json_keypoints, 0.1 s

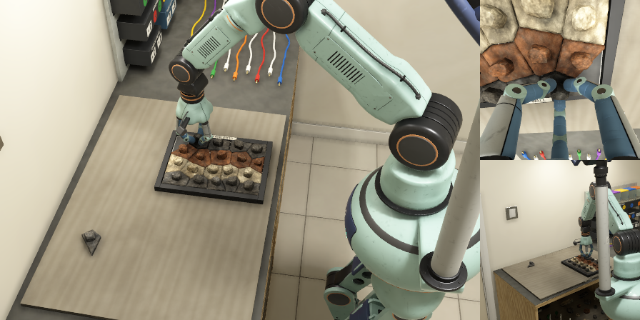R 510 -186 50, -3 -3 -100, 79 -61 -1, 16, tips 0 -14 146, 12 7 146, -17 9 146. Base. Camera 222 876 1145, 11 -67 -73, -99 -17 1
{"arm": {"points": [513.8, -182.2, 169.6, 495.8, -175.1, 49.8, 524.1, -196.8, 49.6], "thumb": [0.0, -14.4, 146.1], "index": [12.0, 7.4, 145.6], "middle": [-16.7, 9.2, 146.5]}, "base": [0.0, 0.0, 0.000]}

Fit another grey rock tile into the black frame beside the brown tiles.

{"arm": {"points": [512.6, -182.4, 166.7, 500.5, -179.8, 46.9, 517.1, -192.5, 46.8], "thumb": [0.0, -2.9, 140.4], "index": [-3.7, 2.8, 137.6], "middle": [1.0, -1.8, 136.4]}, "base": [-0.1, 0.1, 0.000]}
